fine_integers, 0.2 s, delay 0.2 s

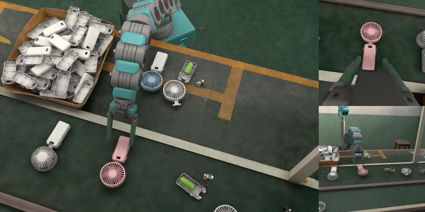R 663 -441 805, 42 -38 -83, -67 -74 0, 66. Camera 1127 -519 1922, -41 20 -89, 46 89 -1
66322,-44059,80516,26269,-10096,8100,6625

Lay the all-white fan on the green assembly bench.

61754,-48369,81488,25927,-10703,7983,6625
